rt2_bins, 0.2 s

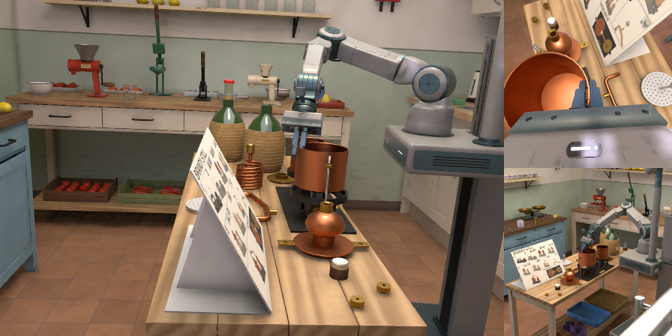R 490 298 949, 10 62 -78, 99 -15 1, 6. Base. Camera 543 1585 1231, 5 -97 -25, -100 -7 5

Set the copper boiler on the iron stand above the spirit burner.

0 128 128 128 128 129 128 255 128 128 128
